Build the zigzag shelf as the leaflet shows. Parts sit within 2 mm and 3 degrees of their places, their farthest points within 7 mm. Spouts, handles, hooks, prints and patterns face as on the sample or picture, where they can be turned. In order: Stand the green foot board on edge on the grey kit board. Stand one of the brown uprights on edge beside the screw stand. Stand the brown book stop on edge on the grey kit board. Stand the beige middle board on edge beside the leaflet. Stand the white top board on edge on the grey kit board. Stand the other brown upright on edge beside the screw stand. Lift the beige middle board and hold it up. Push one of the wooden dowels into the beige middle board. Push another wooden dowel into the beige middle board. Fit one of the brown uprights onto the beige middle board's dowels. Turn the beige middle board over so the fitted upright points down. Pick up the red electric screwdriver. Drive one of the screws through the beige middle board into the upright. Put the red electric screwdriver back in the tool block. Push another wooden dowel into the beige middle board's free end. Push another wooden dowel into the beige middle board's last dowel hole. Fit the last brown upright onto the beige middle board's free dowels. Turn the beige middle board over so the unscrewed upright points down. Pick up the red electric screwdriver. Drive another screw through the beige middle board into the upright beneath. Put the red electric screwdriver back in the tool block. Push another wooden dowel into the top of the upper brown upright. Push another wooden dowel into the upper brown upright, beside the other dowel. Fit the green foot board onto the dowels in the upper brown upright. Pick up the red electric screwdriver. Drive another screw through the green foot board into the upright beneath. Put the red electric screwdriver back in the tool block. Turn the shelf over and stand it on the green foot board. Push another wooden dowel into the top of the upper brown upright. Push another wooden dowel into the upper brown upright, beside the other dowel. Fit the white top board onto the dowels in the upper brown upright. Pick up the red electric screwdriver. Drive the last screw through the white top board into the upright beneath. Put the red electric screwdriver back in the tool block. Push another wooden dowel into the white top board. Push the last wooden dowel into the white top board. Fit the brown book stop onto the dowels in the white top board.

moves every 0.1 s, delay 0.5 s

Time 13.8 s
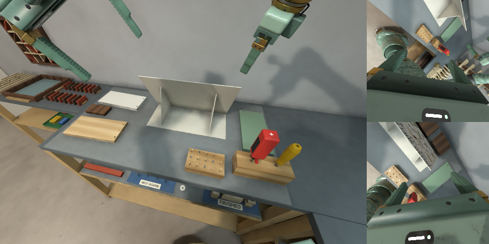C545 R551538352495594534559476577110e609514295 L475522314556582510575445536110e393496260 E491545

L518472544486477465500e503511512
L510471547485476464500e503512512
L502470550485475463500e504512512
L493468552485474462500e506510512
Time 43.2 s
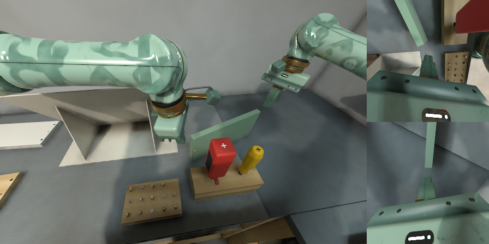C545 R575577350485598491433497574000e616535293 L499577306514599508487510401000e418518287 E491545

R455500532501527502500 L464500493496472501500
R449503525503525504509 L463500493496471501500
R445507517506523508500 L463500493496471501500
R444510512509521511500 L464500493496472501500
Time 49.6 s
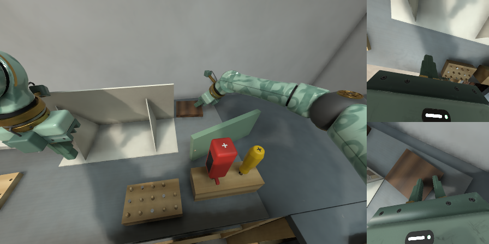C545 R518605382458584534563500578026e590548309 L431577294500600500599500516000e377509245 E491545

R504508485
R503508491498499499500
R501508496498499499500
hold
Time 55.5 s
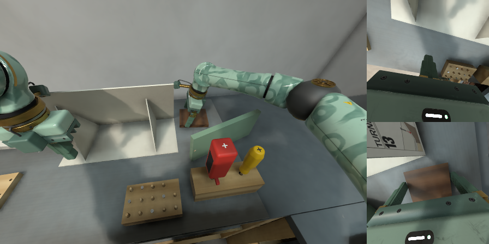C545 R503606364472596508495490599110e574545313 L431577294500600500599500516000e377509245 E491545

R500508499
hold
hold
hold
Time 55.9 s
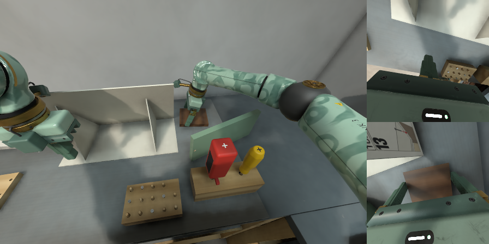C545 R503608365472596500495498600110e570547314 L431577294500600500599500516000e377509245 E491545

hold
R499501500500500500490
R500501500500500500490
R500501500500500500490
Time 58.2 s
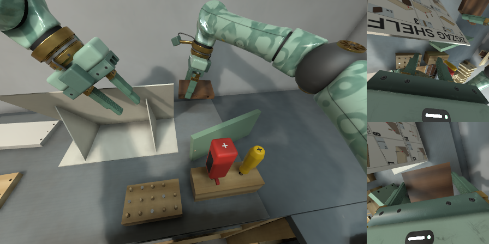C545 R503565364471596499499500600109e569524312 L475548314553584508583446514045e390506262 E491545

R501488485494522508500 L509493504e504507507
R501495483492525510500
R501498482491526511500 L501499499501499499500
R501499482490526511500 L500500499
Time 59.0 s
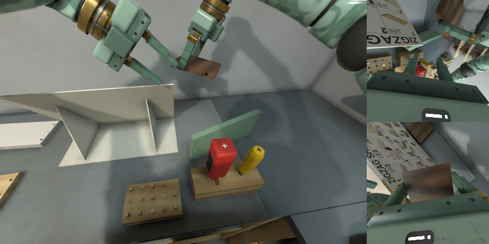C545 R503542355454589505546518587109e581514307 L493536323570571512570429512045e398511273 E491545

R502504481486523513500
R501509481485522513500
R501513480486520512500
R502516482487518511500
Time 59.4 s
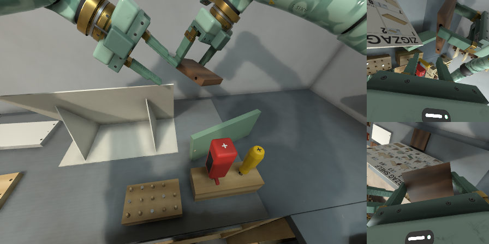C545 R504542349443582509567539563109e593515303 L493536323570571512570429512045e398511272 E491545

R502514486490513508500
R501510491493508506500
R500505495497504503500
hold
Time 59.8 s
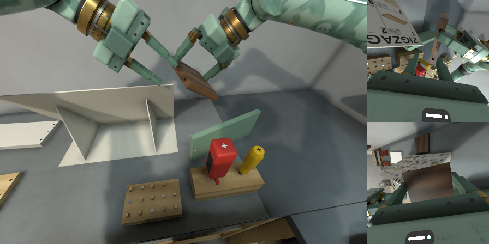C545 R504546341433573514573562529109e604518299 L493536323570571512570429512045e398511273 E491545

hold
hold
hold
hold
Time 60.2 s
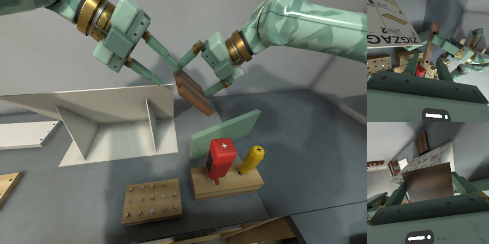C545 R504550337428568516570571512109e609521296 L493536323570571512570429512045e398511273 E491545

hold
L505503499
L510507500499501501500
L516513501
L520517502499500501500
L521520501
L519519501500500500484
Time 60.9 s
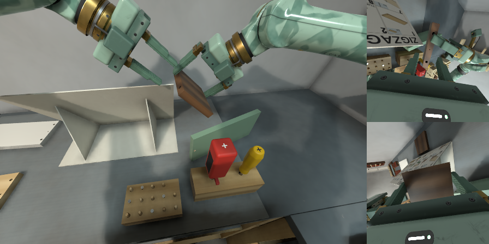C545 R505550337429568516570571512109e609521296 L493536323570571512570429512045e398511273 E491545

L514514501
L508508501
hold
hold
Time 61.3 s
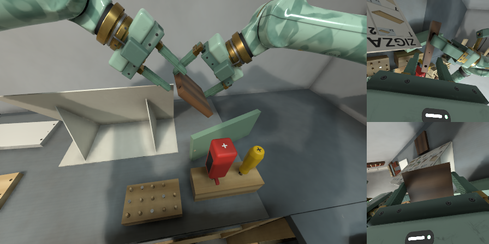C545 R505550337429568516570570512109e609521296 L501543324569572510571430513045e403512277 E491545

hold
L500499499500500500472
hold
hold
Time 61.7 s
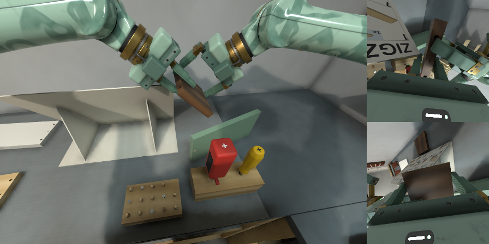C545 R505550337429568516570571512109e609521296 L505548324569572510571430512029e406514280 E491545

hold
hold
hold
R500499499500500500510
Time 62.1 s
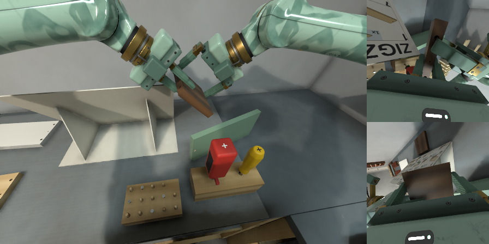C545 R505550337428568516570571512109e609521296 L505548324569572510571430512018e406514280 E491545

hold
R502498499
R504495498
R508491497
R512488496
R515485495
R518482495
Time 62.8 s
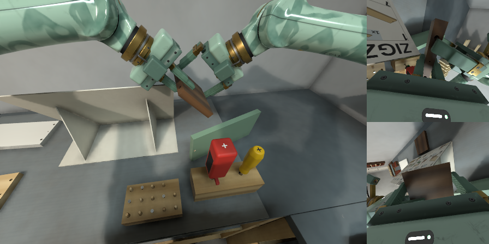C545 R505550337428568516570571512110e609521296 L505548324569572510571430512018e406514280 E491545

R513487496
R506494498
hold
hold
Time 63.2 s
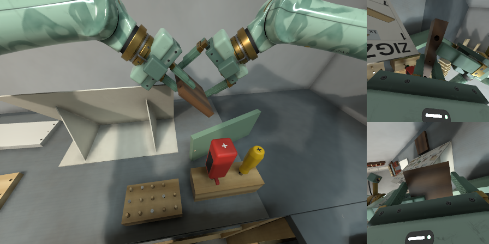C545 R508547336429568516570570512110e612521293 L505548324569571510570430512018e406514280 E491545

hold
R507499499 L499493498501501501500
R515498500e509501491 L497488497503503503500
R525498500e513503487 L494484494506507505500
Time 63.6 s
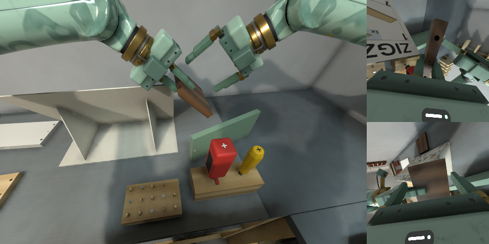C545 R513543335429568516570571512110e614520291 L505548324569572510571431513018e406514280 E491545

R530497501e516507485 L491483491508511508500
R527498501e513506487 L488487489510514510500
R519498500 L487493488511517512500
R510499499 L485499487511519513500
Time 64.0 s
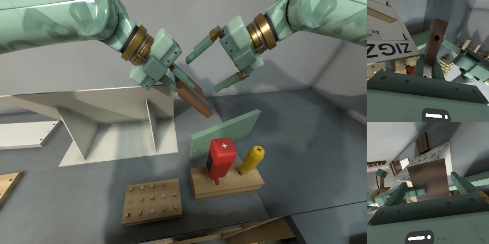C545 R516542335429568516570570512110e616520289 L505545324568573510572432510018e406512279 E491545

L485501488511520514500
L485501487511520513500
L486501487510521513500
L485501487509521513500
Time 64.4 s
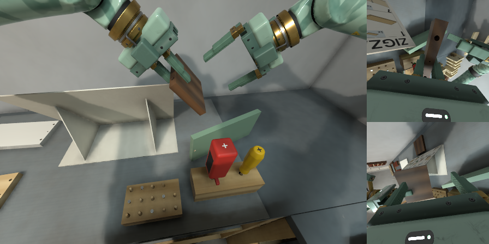C545 R526542336429568517570571512110e622523284 L501541321560579508580441490018e406508277 E491545

L485500487508522513500
L485500487507522513500
L485501487506522513500
L485503488505522512500
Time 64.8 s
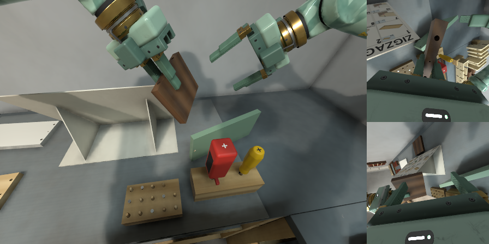C545 R527542336429568516570570512110e622523284 L494541315544590506581463454018e407506277 E491545

L486507488504522512500
L487517489503520511500
L488528490501517509500
L489540491500514507500
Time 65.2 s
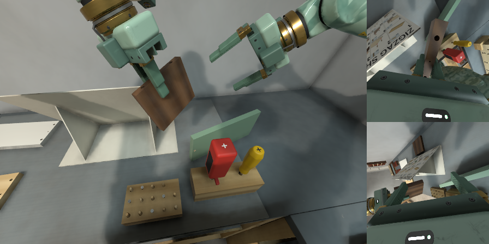C545 R527542336429568516570570512110e622523284 L488542310530595504569481430018e408504276 E491545

L490549492500512506500
L491554492501511506500
L491554492500510505500
L491552493500510505500
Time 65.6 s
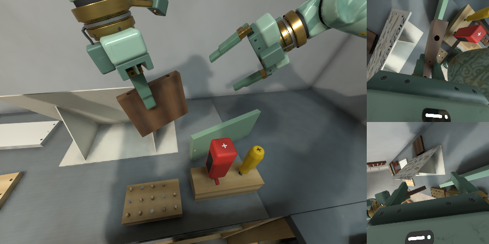C545 R527542336429568516570570512110e622523284 L482547306515599502546495411018e407506277 E491545

L492547494500509505500
L495539495500507504500
L497529496500504502500
L498518497
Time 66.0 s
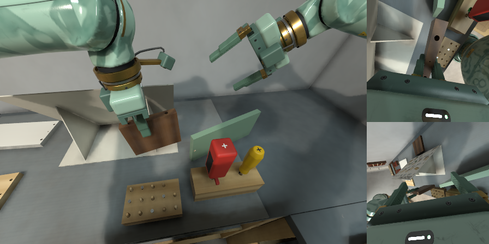C545 R527542336429568516570570512110e622523284 L478569302506600500529499404018e405519281 E491545

L499509499500501500500
L500503500
hold
hold
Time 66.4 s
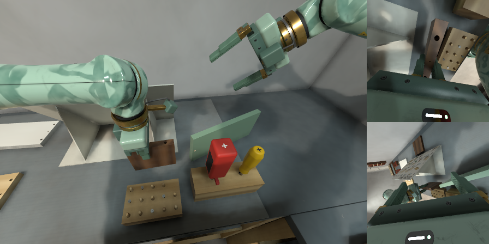C545 R527542336429568516570570512110e622523284 L475588300500600499518500402018e404529283 E491545

L500499499
L500501499
L500503499
L500504500
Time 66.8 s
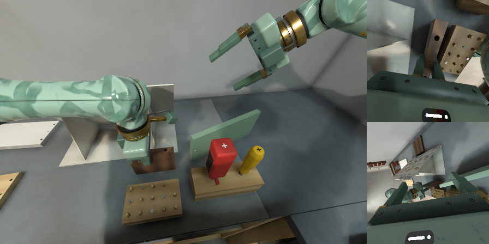C545 R527542336429568516570570512110e622523284 L475592299500600499516500401018e404531283 E491545

L500504500
L500504500
L500499499
hold
hold
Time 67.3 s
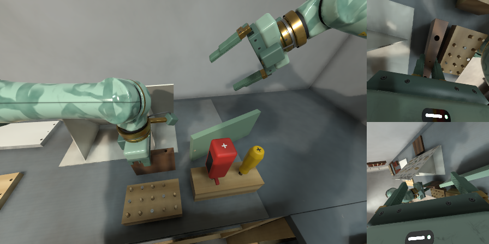C545 R527542336429568516570570512110e622523284 L475593299500600499516500401018e404532283 E491545

hold
hold
hold
hold
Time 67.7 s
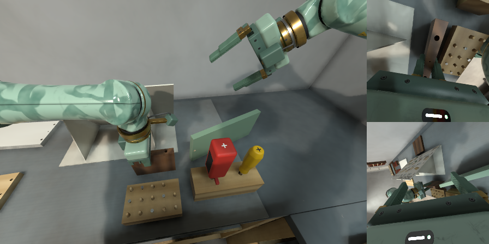C545 R527542336429568516570570512110e622523284 L475593299500600500516500401018e404532283 E491545

L500499500500500500522
hold
hold
L500500499
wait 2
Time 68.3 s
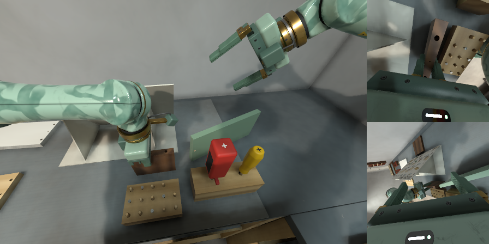C545 R527542336429568516570570512110e622523284 L475593299500600500516500401020e404532283 E491545

hold
hold
hold
L500495500
L500490499
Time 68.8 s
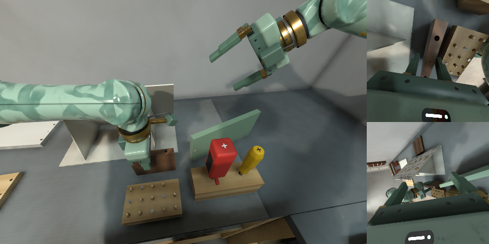C545 R527542336429568516570570512110e622523284 L475593299500600499516500401040e404532283 E491545

L500483499
L500477499
L500474500
L500475499
L500481499
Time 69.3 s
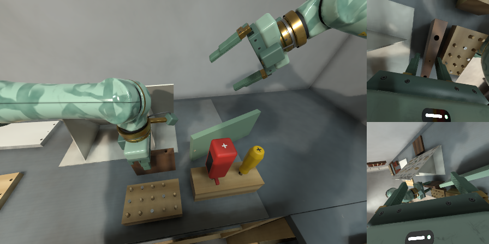C545 R527542336429568516570570512110e622523284 L475591299500600500516500401040e404531283 E491545

L500488499
L500494500
hold
hold
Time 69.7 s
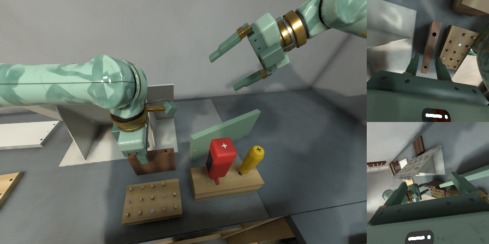C545 R527542336429568516570570512110e622523284 L475581299500600500516500401040e404524282 E491545

hold
hold
R500499499 L500499499
R500494498e499502502 L500494498501500500500e501490497
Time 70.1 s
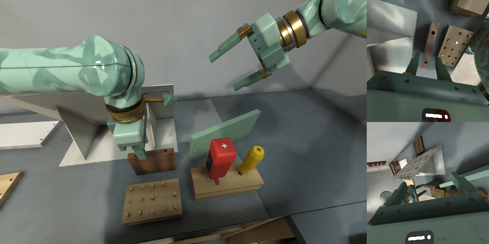C545 R527542336429568516570570512110e622523284 L475578300500600499516500401040e404521281 E491545

R500485498501500500500e498501503 L500485498e502476492
R501477498e496495502 L501477498e504467489
R501471497e495489502 L501472498e504464488
R500476498e495489502 L500476499e503471491
R499483500e496491501 L499482501e502479493
R500483501e496489500 L500482501e502479493
R500479500e495487501 L500479499e503475493
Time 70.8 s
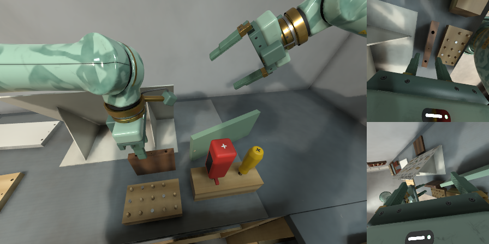C545 R527540338429568517570570512110e621527286 L475577301499600500516500401040e405517281 E491545

R500481500e494488501 L500481499e503477493
R499489501e496492500 L500489501e502483495
R499497502e497498501
Re498503502
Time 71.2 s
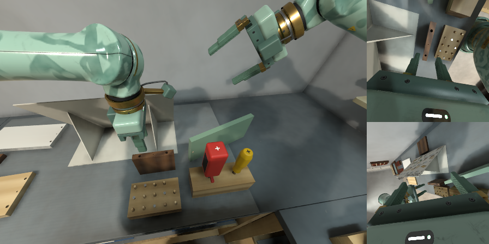C545 R526540341429568517570570512110e619529290 L474576305499600500516500401040e406513280 E491545

hold
R500498499500500500500 L499498500500500500500
hold
L500499499 B500501500
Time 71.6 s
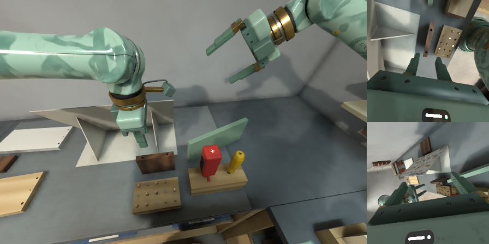C545 R525542346428568517570571512110e616535295 L473579309499600500516500401040e406515283 E491545

B499505500
B498510500
B497517500
B497524500
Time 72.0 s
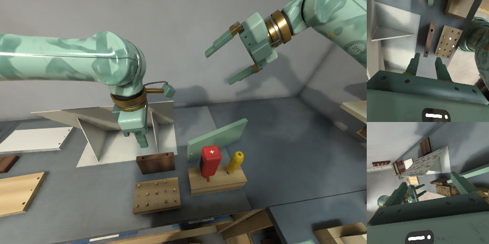C545 R526542346429568516570571512110e616535295 L473579309499600500516500401040e406515282 E491545

B496530500
B495535500
B494540500
B493545500
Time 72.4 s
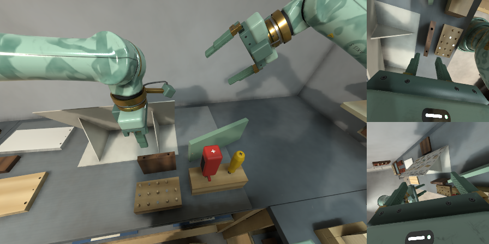C545 R526542346428568516570571512110e616535294 L473579309499600500516500401040e406515282 E491545

B492550500
B492554499
B492557499
B491559500
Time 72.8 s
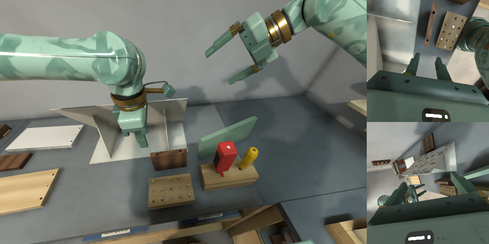C545 R526542346429568516570571512110e614535294 L473579309499600500516500401040e404515282 E491545

B491562500
B491563500
B490564500
B490563500
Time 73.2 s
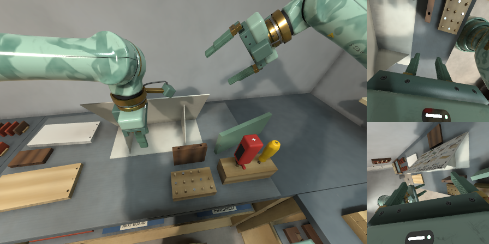C545 R526542346429568517570571512110e613535294 L473579309499600500516500401040e403515282 E491545

B491563500
B491562500
B491560499
B491557499
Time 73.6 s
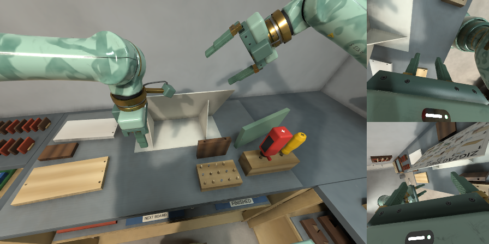C545 R526542346429568517570571512110e616535294 L473579309499600500516500401040e406515282 E491545

B492554500
B493551500
B493546500
B494541500
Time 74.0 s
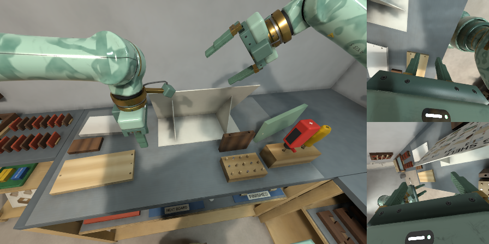C545 R526542346429568517570571512110e613535293 L473579309500600500516500401040e403515281 E491545

B495536500
B495531500
B496525500
B497518500
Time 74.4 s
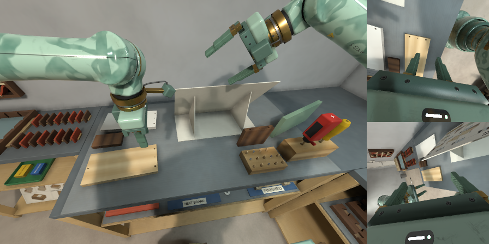C545 R526542346429568517570570512110e617535294 L473579309500600500516500401040e407515282 E491545

B498512500
hold
hold
hold
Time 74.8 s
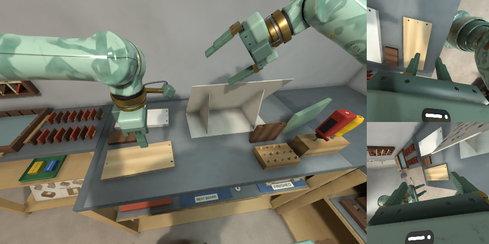C545 R526542346429568517570570512110e615535294 L473579309500600500516500401040e405515282 E491545

hold
hold
hold
E512501
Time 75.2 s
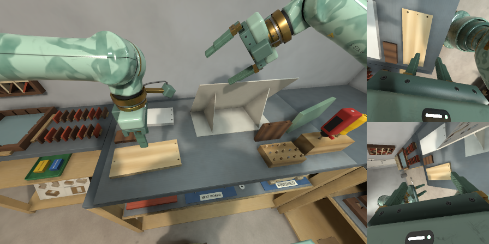C545 R526542346429568517570570512110e617535295 L473579309500600500516500401040e406515283 E491545

E534502
E553503
E554503
E538502
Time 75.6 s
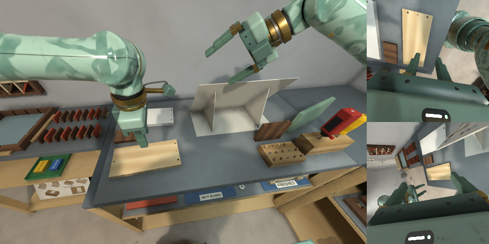C545 R526542346429568517570571512110e616535295 L473579309499600500516500401040e406515282 E491545

hold
hold
hold
hold
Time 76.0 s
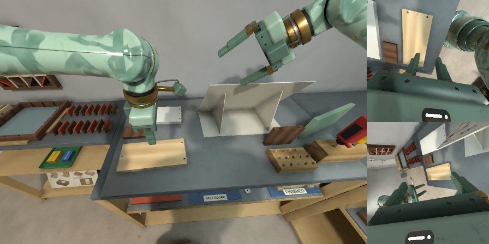C546 R541542341432568526571571502110e624535278 L484579312499600500503500400040e414514295 E499545

hold
hold
L498504505
L495508513
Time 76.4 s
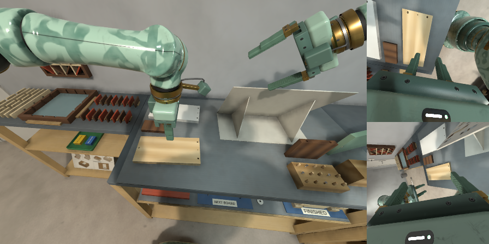C546 R552542337434568533571571495110e628535266 L493578314499600500493500400040e421514304 E505546

L490515524
L486522533500500500530
L484527540
L483529544501499500537
L482530546
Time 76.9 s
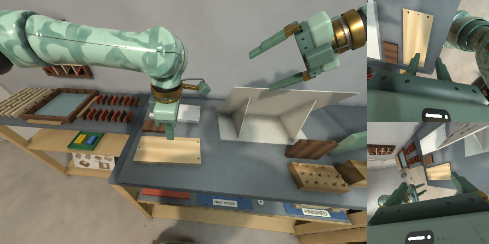C546 R552542337434568533571571495110e628535266 L492580316499600500493500400040e420516304 E505546

L481531547
L481531547
L482530547
L483527543
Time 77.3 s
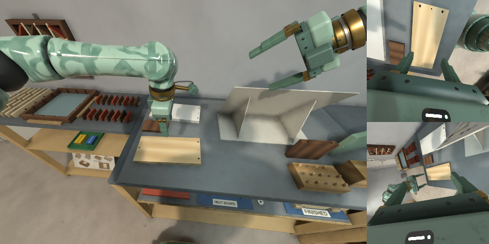C546 R552542337435568533571571495110e628535266 L485591332499600499493499400089e418526306 E505546

L485524538501499499500
L489518528
L494511518
L497505509
